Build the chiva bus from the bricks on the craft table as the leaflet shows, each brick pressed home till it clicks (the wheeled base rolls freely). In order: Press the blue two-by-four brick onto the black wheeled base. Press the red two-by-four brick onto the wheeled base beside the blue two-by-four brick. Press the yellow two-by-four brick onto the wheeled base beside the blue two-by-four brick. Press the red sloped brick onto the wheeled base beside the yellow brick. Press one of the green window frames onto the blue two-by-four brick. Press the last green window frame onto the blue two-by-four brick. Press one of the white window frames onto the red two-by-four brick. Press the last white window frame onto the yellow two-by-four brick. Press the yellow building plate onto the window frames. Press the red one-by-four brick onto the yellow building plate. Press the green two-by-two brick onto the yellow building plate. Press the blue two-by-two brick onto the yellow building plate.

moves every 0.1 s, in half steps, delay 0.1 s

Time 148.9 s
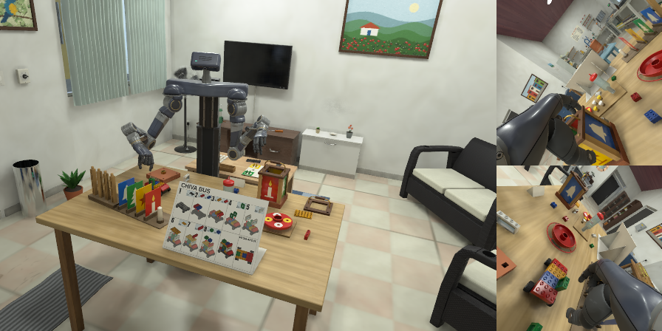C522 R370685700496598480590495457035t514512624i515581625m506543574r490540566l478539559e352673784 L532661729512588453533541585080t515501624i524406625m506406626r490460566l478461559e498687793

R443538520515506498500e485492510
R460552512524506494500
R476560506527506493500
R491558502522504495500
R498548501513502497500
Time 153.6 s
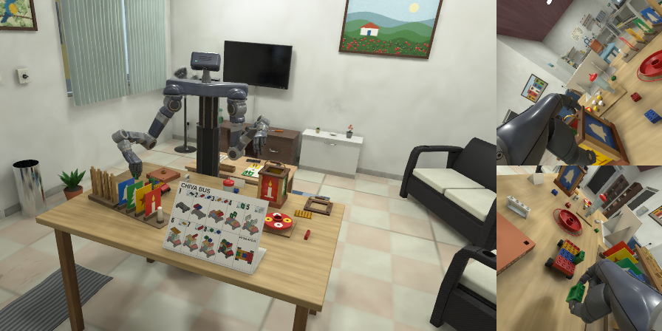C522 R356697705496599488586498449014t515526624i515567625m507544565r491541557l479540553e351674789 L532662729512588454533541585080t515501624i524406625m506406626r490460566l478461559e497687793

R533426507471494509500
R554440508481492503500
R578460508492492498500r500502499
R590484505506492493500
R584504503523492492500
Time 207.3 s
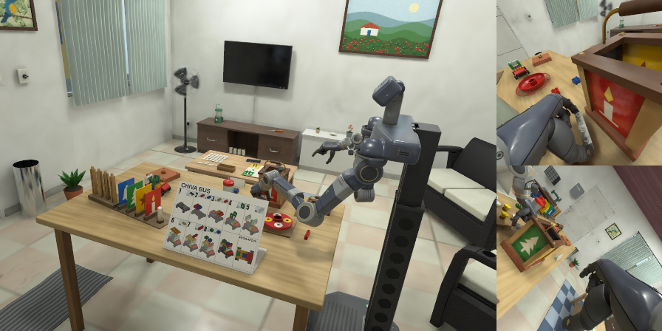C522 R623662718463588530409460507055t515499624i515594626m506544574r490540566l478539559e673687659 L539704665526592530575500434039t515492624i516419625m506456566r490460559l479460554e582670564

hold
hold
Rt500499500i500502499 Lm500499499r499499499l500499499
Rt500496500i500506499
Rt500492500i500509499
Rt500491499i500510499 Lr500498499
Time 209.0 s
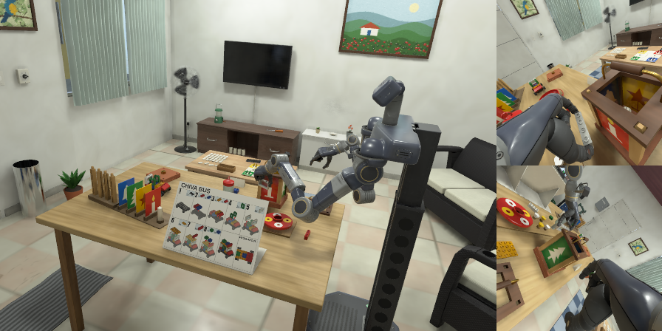C522 R616668702470592526405474481044t515507621i515588623m506544574r490540566l478539559e672687655 L539678665510595529576511436040t515492624i515419625m506455563r490457556l478458551e576665564

R472528433503464490500t500502498i500498498r499500500 L506390500500496523500
R474528433502464492500t501512495i501489498m500500499r500500499l500500499 L505392495500496523500e467458514
R475528431503464495500t500499497i500501496m500500499r501500500l500500501 L507394487501496521500e468456510
R475528431503464497500t500502500i500497498l500501500 L509404465503496519500e477468494
R472528433501464498500t500507501i500492497m500500497r500501498l500501498 L513420441503496519500e486482476
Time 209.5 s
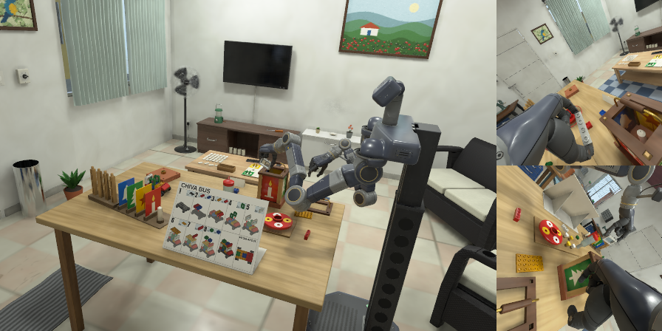C522 R608677684470593518416483449033t516514619i516580621m506544573r490540565l479539559e671687648 L539649663488595529575528440040t515492624i515419625m506455563r490457556l478458551e568654568

R472528433501464498500t500498499i500503500m500500501r500500501l501500500 L514448415500496516500e498502454
R474528433501464496500t498494498i499507499l500499501 L516474401498496514500e508518438
R475530438502466494500l500500501 L515492394497496512500
R475534444501466488500l500500501 L516498393494496509500
R478540451500468484500 L515500394493498504500
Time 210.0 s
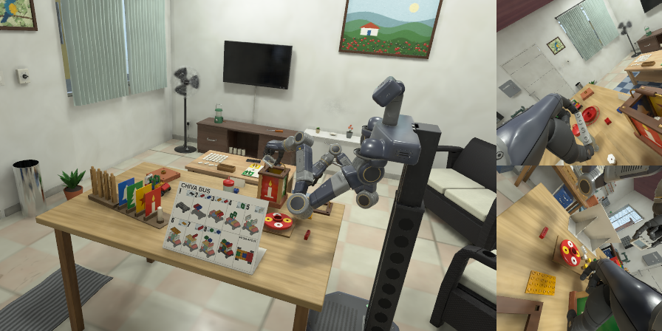C522 R600685665470595509437487424040t514509619i515585619m506544574r490540566l479539559e673687644 L542639638474592528572538443040t515492624i515419625m506455563r490457556l478458551e568656555

R482548458500470484500 L515502394491498504500
R484552467501470482500 L515502394491496504500e532516432
R488554476501470480500t501500500 L515502394491496504500t500478498
R491554485500472477500 L515502394489498501500
R496552493498476477500e480490577 L515500394489498501500
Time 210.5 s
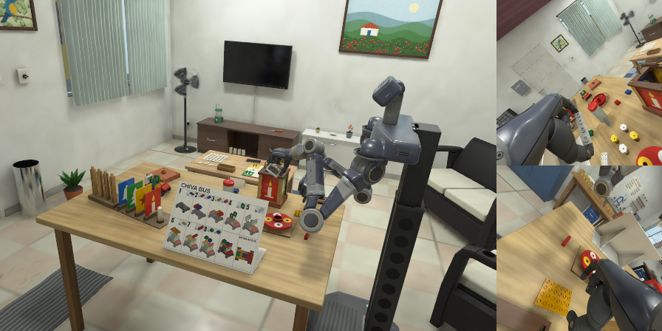C522 R595700656487599503461498408041t514508618i515586619m506544574r490540566l479539560e672687660 L545639609469593521572538442040t515492624i515419625m506455563r490457556l478458551e577662537

R497548497497482481500 L515500394489498501500
R500542500497488487500 L515500394489496501500
R502528501497494495500 L516500393489496501500
R502516499 L516500393491498502500
R502508499 L517500395493498504500e566520468
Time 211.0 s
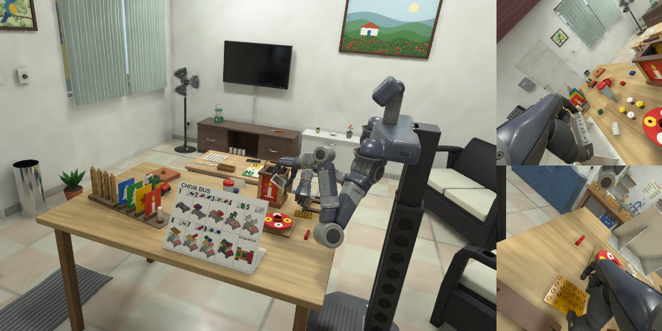C522 R595711655500600500473500404041t514508618i515586619m506544574r490540566l479539560e669685672 L549639579466593511573534441040t514492624i515419625m506455563r490457556l478458551e591667523

L517502395494496507500e570522477
L515512396496496507500e576534501
L515528405496498509500e581544530
L512556424496498509500
L510578447496498509500
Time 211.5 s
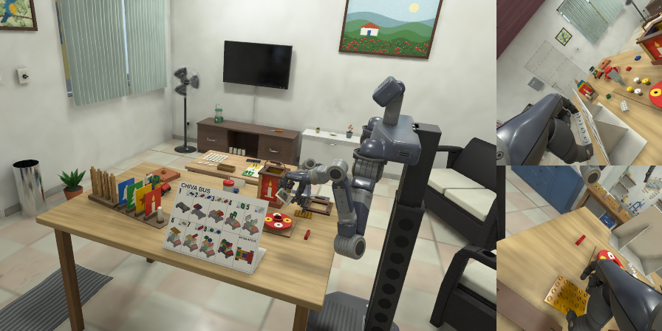C522 R595711655500600500472500404041t514508618i515586619m506544574r490540566l479539560e669686671 L552644551459591507572537442040t514492624i515419625m506455563r490457556l478458551e613676521

L507578473496498509500
L504566493496498509500
L502544499
L502522499
L502508499
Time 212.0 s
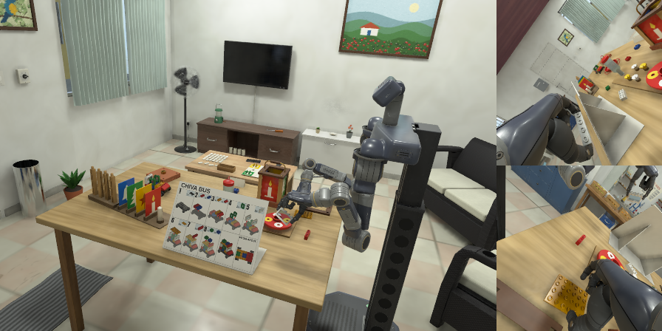C522 R595711655500600500472500404041t514508618i515586619m506544574r490540566l479539560e669686671 L552661545453588504570541442040t514492624i515419625m506455563r490457556l478458551e629687550

hold
hold
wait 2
Lt502478498
L504500501
hold
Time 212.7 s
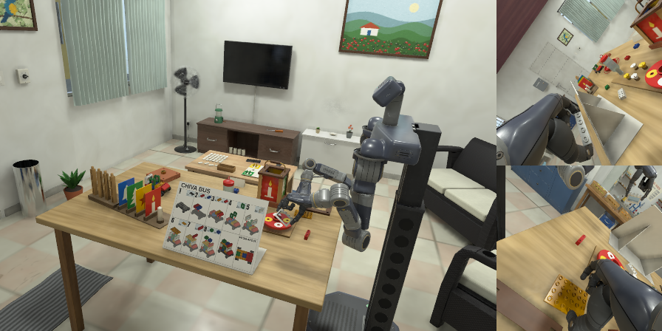C522 R595711655500600500472500404041t514508618i515586619m506544574r490540566l479539560e669686671 L553661545453588504570541442040t514492624i515419625m506455563r490457556l478458551e630687551

hold
hold
R502514501500498500500
R503528503
R503532503502498501500
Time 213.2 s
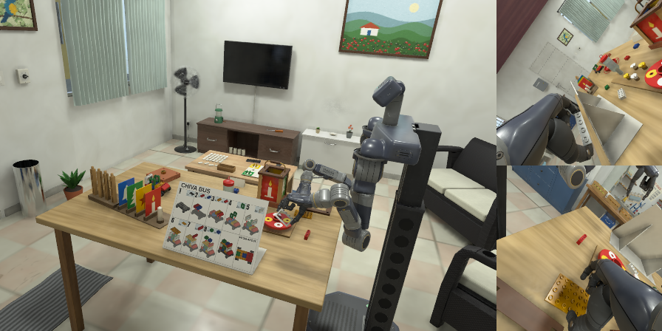C522 R595714655500600500473500404041t514508618i515586619m506544574r490540566l479539560e669686671 L553661545453588504570540442040t514492624i515419625m506455563r490457556l478458551e630687551

R502530501
R502526499
R502520501500500500500
R502510501
Rt501499500
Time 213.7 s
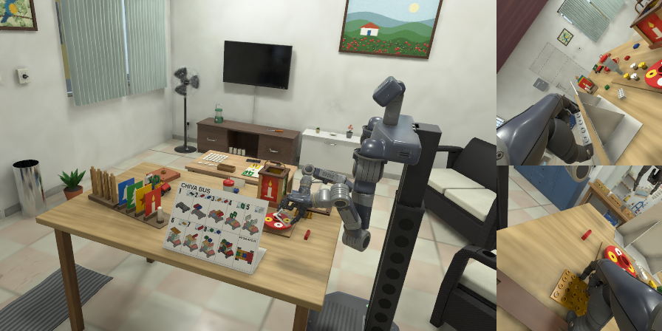C522 R595720655500600501474501403041t514508618i515586619m506544574r490540567l479539560e671686667 L553661545453588504570541442040t514492624i515419625m506455563r490457556l478458551e630687551

hold
Ri501500501
Rt501502497i501496494
Rt501505493i501495493
R502508501t501505492i500495492
Rt501503500i500498502r500500499 L504498501499500502500
Rt500503504i500496504m500500498r500500498l500500498 L504490501
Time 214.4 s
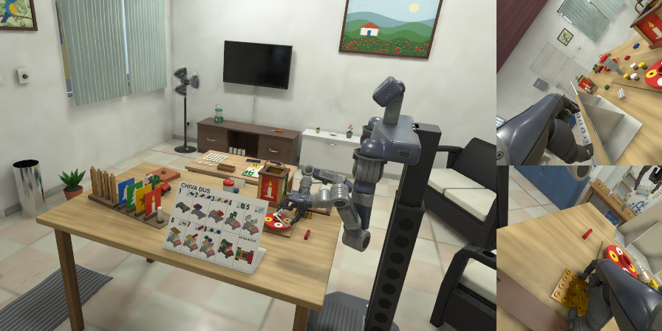C522 R595721655500600501474501403036t515511612i515582612m506544574r490540566l479539560e671686667 L553662545453588504570540442040t514492624i515419625m506455563r490457556l478458551e630687551

Ri501495503m500500497r500500497 L502458501
Rt500506498i501493497m500500497l500500497 L502426501e451482402
Ri501494495m500500497r500500498l500501498 L500412500e435466384
Rr499501498 L500410500e434450381
R502498501 L502410501
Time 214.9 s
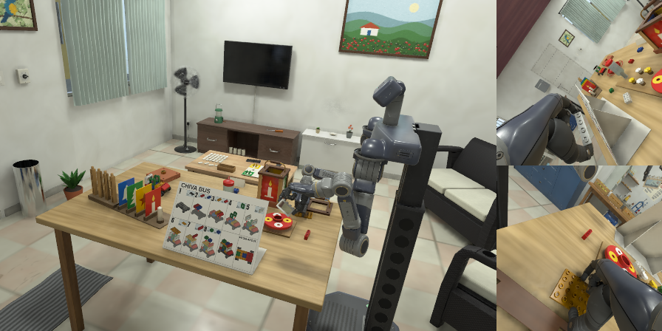C522 R595721655500600501474501403035t515512613i515581613m506544571r491540563l479539557e671686667 L553648545452588504570541442040t514492624i515419625m506455563r490457556l478458551e621683534

R502492501 L504414501
R502486501 L504446501
R502480501
R502474501t501508498i501493499m500500498r500500498l501500498
R502468501
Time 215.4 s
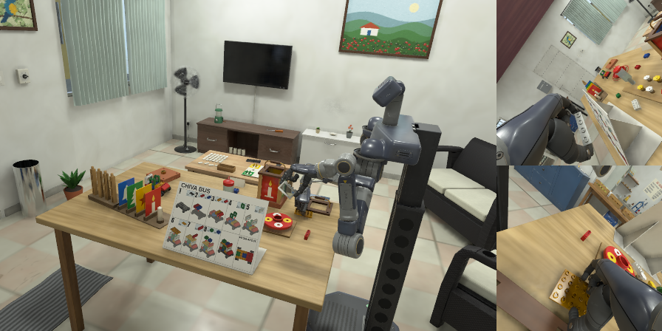C522 R595718655500600500474500403035t515512612i516581611m506544570r490541562l478540556e670686668 L553631545453588504570541442040t514492624i515419625m506455563r490457556l478458551e608670514

R502460501t501509499i501492499m500500498r500501498
R502452501t500510499i500490499m500500498r500501498l500501499
R504452501500506506500
R504454499503514513500t500511498i501489497m500501498r500501498l500501498
R506444500501520519500 L504498501
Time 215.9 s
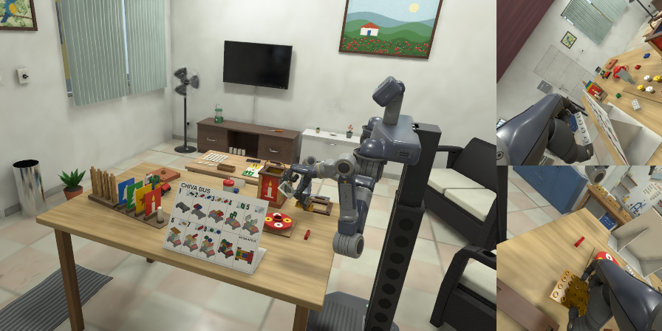C522 R595707655498600501472500404035t515512612i515581612m506544567r490542559l478541554e669685672 L553632546452588504570541442040t514492624i515419625m506455563r490457556l478458551e608670514

R506432500500524523500t500513498i502487497m500501498r500501498
R506424500500526523500
R504420499498528522500t500515497i502486496m500500498r500501498l500500499
R504416499497528520500
R504414501493530519500
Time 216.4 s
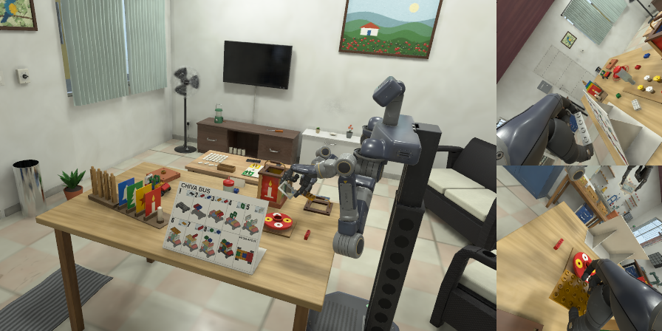C522 R595688655478598504451493413036t515512612i515581612m506545564r490543557l478541552e672687661 L553631545452588504570541442040t514492624i515419625m506455563r490457556l478458551e608670514

R505410503492530516500e493494542
R508408510492532514500e487488571
R513414528496534509500
R521424547497534503500
R530448568498534501500
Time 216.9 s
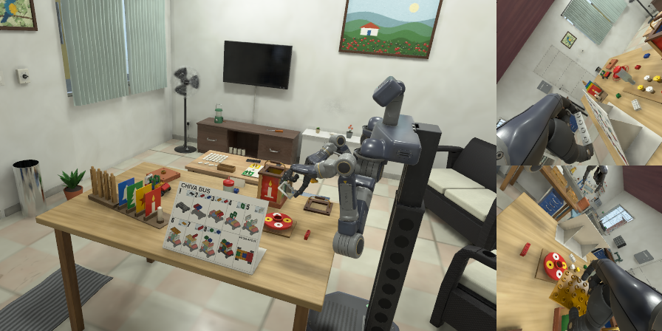C522 R597663658466594508429480432035t515512612i515581612m506545563r490543556l478541552e669684675 L553632546452588504570541442040t514492624i515419625m506455563r490457556l478458551e608670514

R534472583499536502500
R539488589502536501500
R540496591502536501500
R540500593501534504500
R539500595500534506500
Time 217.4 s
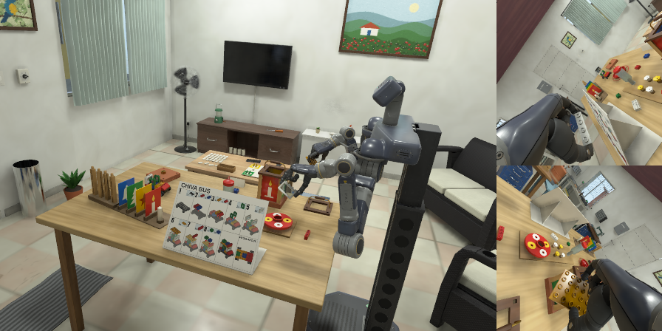C522 R606655680469593518411479459035t515512612i515581612m506545563r490543556l478541552e672682682 L553631546452588504570541442040t514492624i515419625m506455563r490457556l478458551e608670514

R540500593499534510500
R538502593499534512500
R538506591496532514500
R538510584496530515500
R530520566496526515500
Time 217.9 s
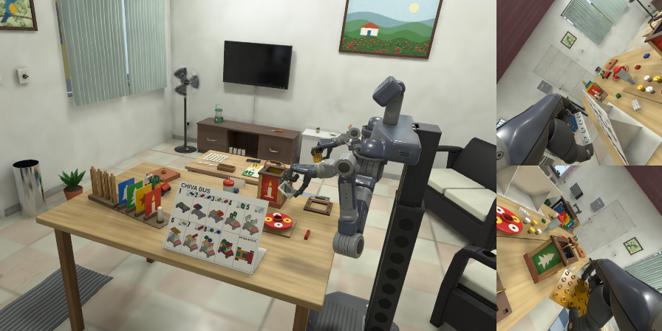C522 R616656707467591526406469490035t515512612i515581612m506545563r490543556l478541552e675685672 L553631546452588504570541442040t514492624i515419625m506455563r490457556l478458551e608670514

R521526545499520512500
R511524521500512506500
R505516505499506502500
R502508499499504502500
R502502499
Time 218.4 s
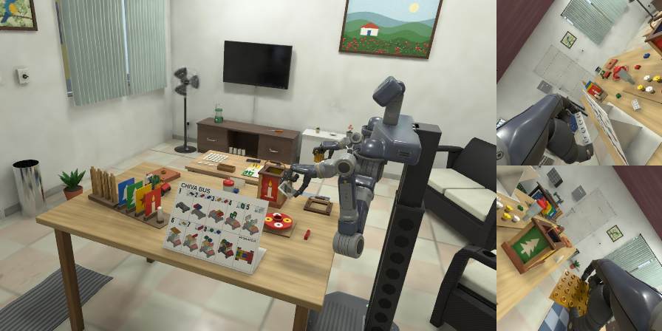C522 R621661717463588530409460505035t515512612i515581612m506545563r490543556l478541552e673687660 L553631546452588504570541442040t514492624i515419625m506455563r490457556l478458551e608670514

hold
hold
Lt503478498 B499500500
B493499500
B481498499
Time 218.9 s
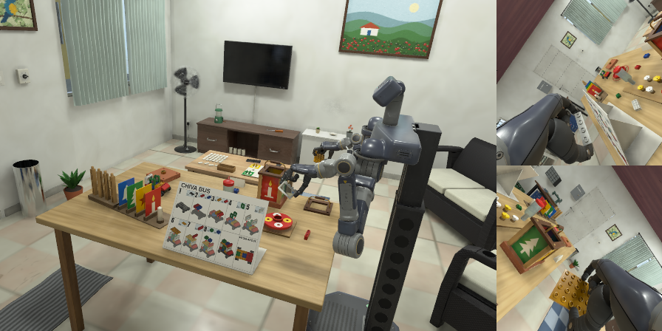C522 R621662717463588530409459506035t515512612i515581612m506545563r490543556l478541552e672687659 L553631546452588504570541442040t515492624i515419625m506455563r490457556l478458551e608670514

B467497498
B456496497
B447495497
B442495497
Lt500478498 B440495497
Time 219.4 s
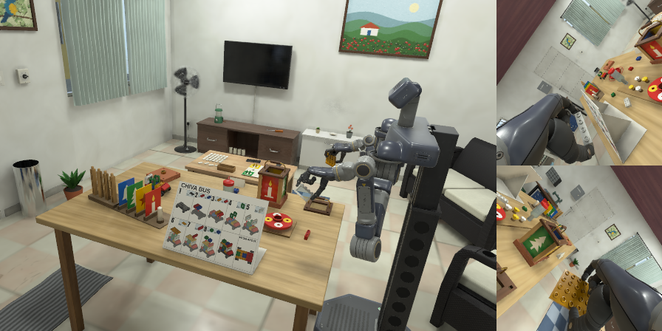C522 R640661712463588531409459507035t515512612i515581612m506545563r490543556l478541552e691687653 L571631541452588504570541441040t516492625i515419625m506455563r490457556l478458551e626670509

B442495497
B446495497
B454496498
B464497498
B476498499
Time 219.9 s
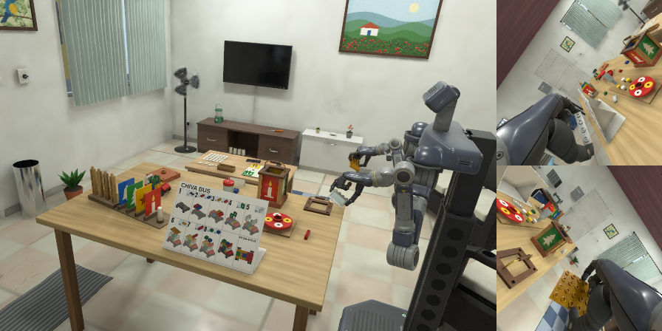C522 R672661703463588531409459508035t515512612i515581612m506545563r490543556l478541552e721687644 L601631533452588505569541440040t515492625i515419625m506455563r490457556l478458551e655670501

B489498499
B499496500
B504488502
B506478504
B507468505
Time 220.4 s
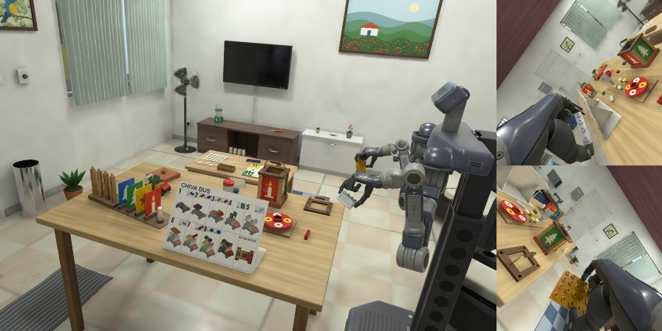C522 R677661703463588531409459508035t515512612i515581612m506545563r490543556l478541552e728687644 L606632532452588505569541440040t515492625i515419625m506455563r490457556l478458551e661670501

B508460506
B510452508
B511446509
B513441509
B514438510
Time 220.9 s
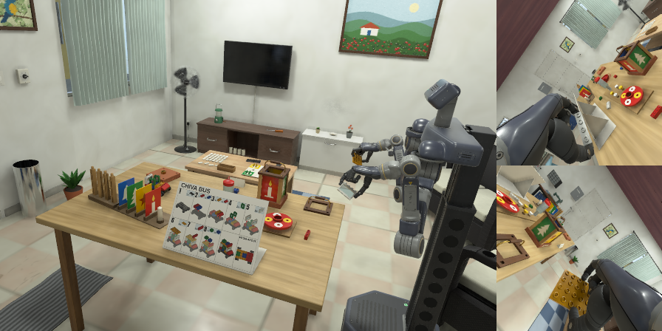C522 R679661726463588530409459505035t515512612i515581612m506545563r490543556l478541552e731687668 L612631553452588504571541442040t515492625i515419625m506455563r490457556l478458551e668670523

B515436510
B514435510
B514436510
B514439510
B513442510
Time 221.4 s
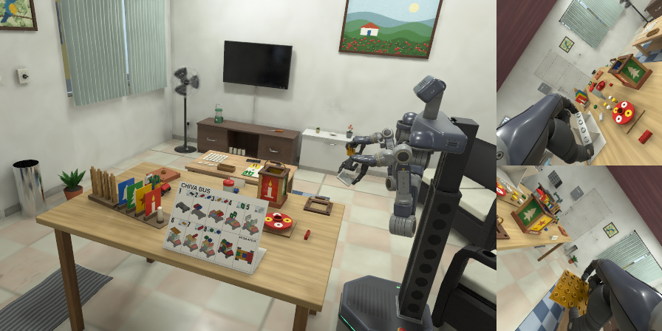C522 R679662760461588528409459502035t515512612i515581612m506545563r490543556l478541552e734687704 L620631585452588502573541445040t515492625i515419625m506455563r490457556l478458551e676670556

B512447509
B510454507
B508462506
B506471505
Lt500478498 B505480503
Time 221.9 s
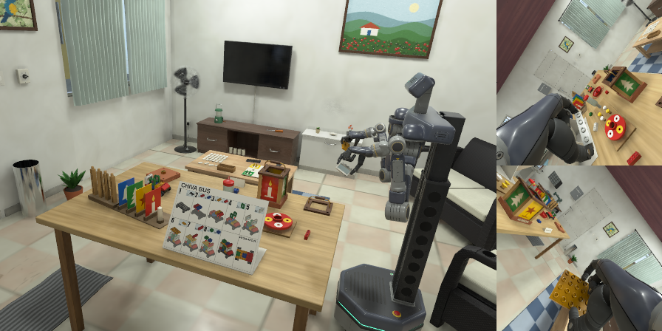C522 R679662787461588527409459499035t515512612i515581612m506545563r490543556l478541552e735687732 L625631611452588500575541447040t515492625i515419625m506455563r490457556l478458551e682670583

B503489501
B501496502
B500496507
B501492515
B503486523
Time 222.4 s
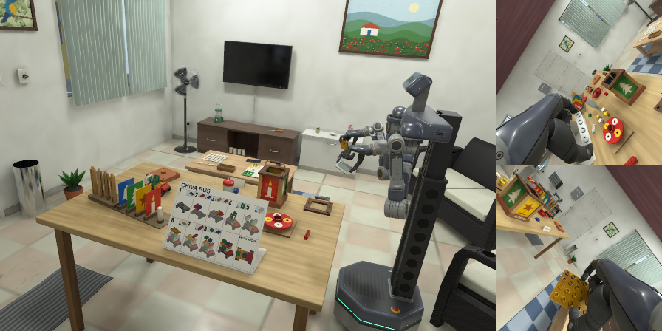C522 R678661792460588527409459497035t515512612i515581612m506545563r490543556l478541552e735687739 L626632614452588500575541449040t514492624i515419625m506455563r490457556l478458551e684670589

B504481530
B505477537
B505473544
B506469550
B507466556
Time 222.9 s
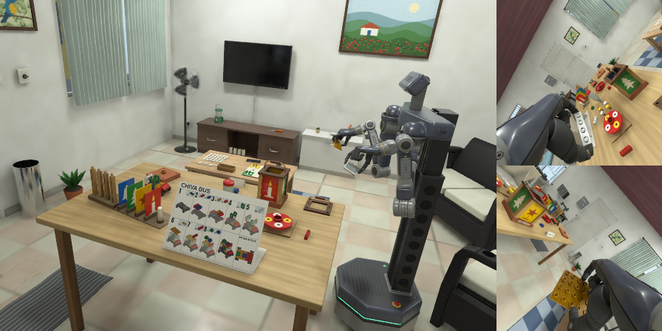C522 R665661795457588522410459486035t515512612i515581612m506545563r490543556l478541552e728687749 L635631613453588493581541458040t514492624i515419625m506455563r490457556l478458551e696670594

B509463561
B510460566
B510458571
B510456574
B511454577
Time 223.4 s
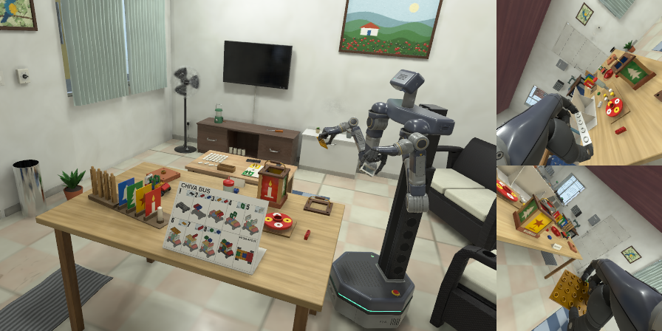C522 R639661796453588511416459465035t515512612i515581612m506545563r490543556l478541552e711687767 L654631612455588482589541479040t514492624i515419625m506455563r490457556l478458551e718670609

B512452579
B512451581
B512451581
B512451581
B512451581
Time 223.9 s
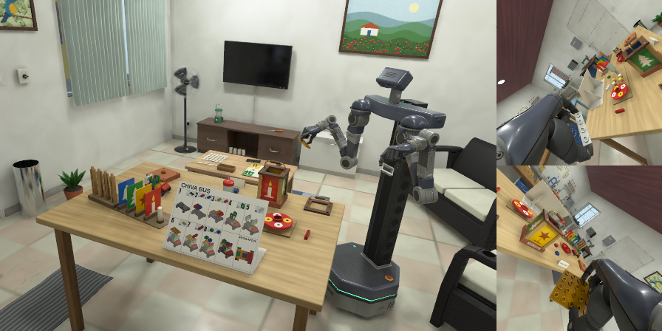C522 R607661788452588496430459441035t515512612i515581612m506545563r490543556l478541552e684687782 L678631618463588470591541507040t514492624i515419625m506455563r490457556l478458551e739670634

B512452580
B512454577
B511456574
B510458570
B509460566
